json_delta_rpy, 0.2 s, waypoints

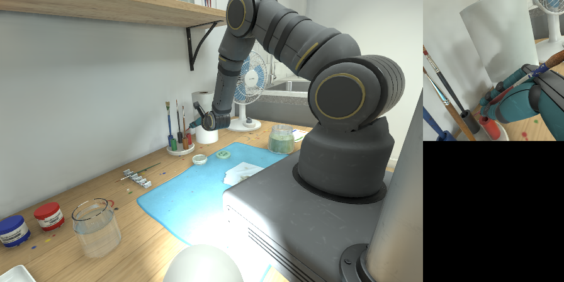R 638 -37 871, 81 42 -41, 45 -89 -4, 0, tips 12 33 105, 20 42 105, 6 46 105. Base. Camera -58 366 1128, 75 -54 -39, -60 -80 -6

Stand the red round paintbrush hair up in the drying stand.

{"arm": {"position": {"x": -1.8, "y": -1.5, "z": 22.2}, "rotation": {"roll": -5.8, "pitch": 5.0, "yaw": 2.2}, "thumb": {"thumb_x": 1.0, "thumb_y": 4.8, "thumb_z": -1.4}, "index": {"index_x": 0.1, "index_y": 0.4, "index_z": 0.4}, "middle": {"middle_x": -0.1, "middle_y": -0.1, "middle_z": -0.4}}, "base": {"forward": 0.1, "left": 0.0, "turn_left": 0.0}}
